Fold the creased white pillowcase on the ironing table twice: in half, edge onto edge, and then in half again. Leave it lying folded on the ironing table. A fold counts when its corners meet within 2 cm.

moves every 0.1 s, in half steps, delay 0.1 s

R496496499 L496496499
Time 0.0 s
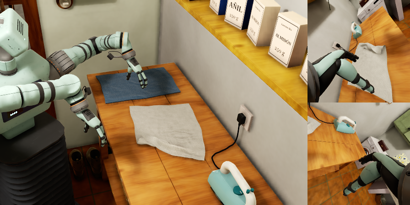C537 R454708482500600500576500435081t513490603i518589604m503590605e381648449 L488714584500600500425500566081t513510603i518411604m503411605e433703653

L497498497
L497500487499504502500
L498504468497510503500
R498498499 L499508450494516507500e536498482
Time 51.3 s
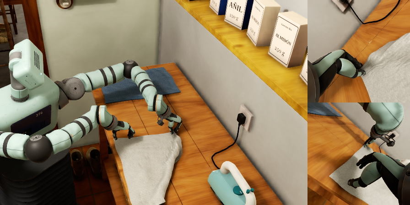C537 R476752532498599514596498528046t513510605i518568605m503569605e410702459 L536761552499600499404499471000t512469605i519458605m501458606e479713613

R508500510 L515496506
hold
hold
hold
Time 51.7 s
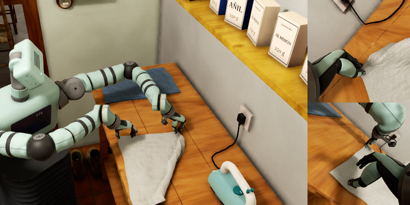C537 R478753534499599514596497529046t513510605i518568605m503569605e411703462 L539761553499600499404499471000t512469605i519458605m501458606e480714612

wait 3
R496496499
hold
hold
R498496501
R495500505500502500500
R487518519502512500500
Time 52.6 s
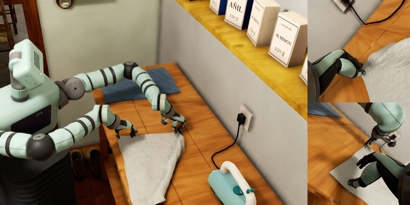C537 R478752534499599514596497529046t513510605i518568605m503569605e411703462 L539761553499600499404499471000t512469605i519458605m501458606e480714612

R479536536504522501500
R478540538504520499500 L498496501
R483536527504516499500e509526521
R490526514e505526512
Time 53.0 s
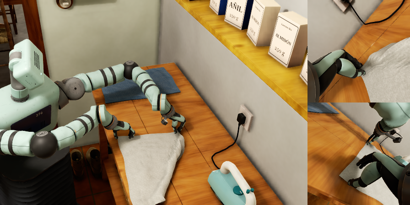C537 R475759540500599517598497517046t513510605i518568605m503569605e412704467 L539761553499600499404499471000t512469605i519458605m501458606e480714612

R495514503500502500500e503518505
R496508499
hold
hold
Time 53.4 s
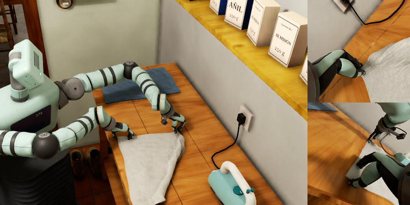C537 R474762542501598518599496513046t513510605i518568605m503569605e413707468 L539761553499600500404499471000t512469605i519458605m501458606e480714612

hold
R500508500t500503500i500498500m500498501
R502506500t500504500m500499500
R504506501t501511499i500494500m500498500
R504506501t501515498i500492499m500497500
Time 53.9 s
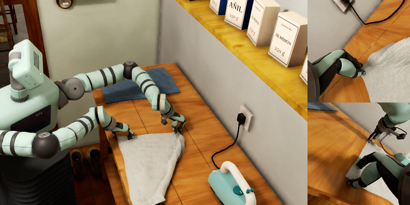C537 R475763542501598517599497513046t513509605i518567605m504568605e413707468 L539761553499600500404499471000t512469605i519458605m501458606e480714612

R506506501t501521497i500489499m500495500
R506506501t501521496i500488498m500493500
R504504501t501516496i500490498m500493500
R502504500t501511497i500491498m500493500
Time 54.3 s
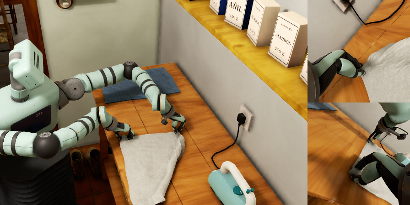C537 R477763542501598517599496513019t514527602i518556604m504561603e413708469 L539761553499600499404499471000t512469605i519458605m501458606e480714612

R500502500t500507498i500494498m500494500
R500502500i500495499m500495500
R502502500t500505499i499495499m500495501
R502502500i499494499m500495501
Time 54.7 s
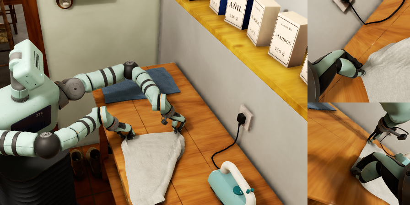C537 R478763543502598517599496513003t514536600i518549603m504555602e413708470 L539761553499600499404499471000t512469605i519458605m502458606e480714612

R502502500t500507498i500493498
R502502500t500508497m500496500
R502502500i500492497m500496500
R502502500t500509497i499491497e501520502
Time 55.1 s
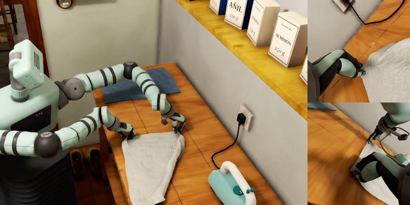C537 R479763543501598517599496513001t514536601i518549604m504551603e414708471 L539761553499600499404499471000t512469605i519458605m501458606e480714612

hold
hold
R498500500t501510496i500490496m500497500
R498498500
R498496500
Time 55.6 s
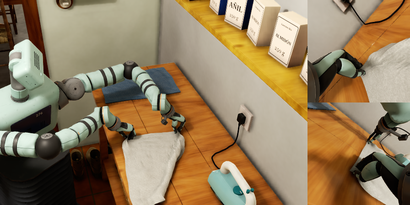C537 R480763543501598517599496513000t514537601i517549604m504549603e414710471 L539761553499600499404499471000t512469605i519458605m501458606e480714612

R496494499m500497500
Rt500508497i499491497m500498500
Rt499502500i500495499m500499500
Rt499501500i500496499m500500501
hold
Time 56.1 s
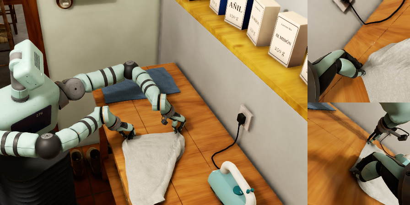C537 R480762543501598517599497513000t514536602i518548605m504548604e414710471 L539761553499600499404499471000t512469605i519458605m501458606e480714612

Rm500499500
R498496501i499496499
R498490501501500496500 L498488500499500498500
R496478499500500492500 L496478499497500495500
R494460499499498487500i500496499 L496462501495500495500
R494446499500496485500t500503499 L495444503494500492500
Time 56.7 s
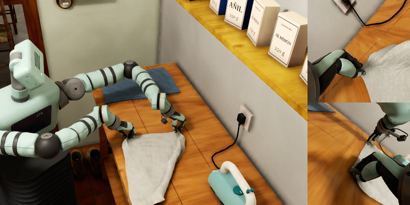C537 R480760543504598518599494513000t513535602i517548605m504548605e413709470 L539759553501600498404501471000t512469605i519458605m501458606e479713613

R494432499500496484500 L495430503494500492500
R494418499500498484500 L497420503494500492500
R496408499500498484500 L497408503492500490500
R497404497500496484500 L497404503492500490500
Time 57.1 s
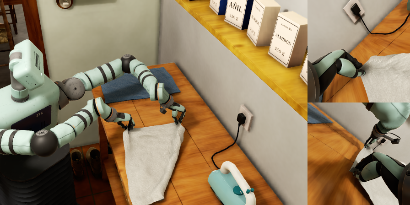C537 R480746543515597517597482516000t513535602i517547605m504548605e412702467 L539745553507600493404505471000t512469605i519458605m501458606e477706615

R495402497500496482500e488456491 L497402505492500492500
R495402497500496482500e485454492 L495400505492500492500
R497400497500496484500e484456492 L495400505494500492500
R497400497500498484500 L497400505494500492500
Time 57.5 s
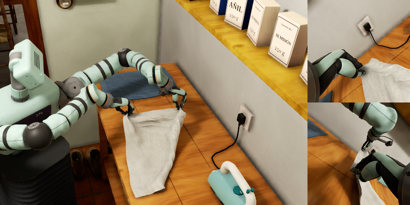C537 R480725542528594518593469518000t513535602i517547605m504548605e409691464 L539724554514598487405509471000t512469605i519458605m502458606e474698617

R497400495500498484500 L499402506492500490500
R497398495500496482500 L497400505492500490500
R495400497500496482500 L495402505494500490500
R495400497500498484500 L495400505494500490500
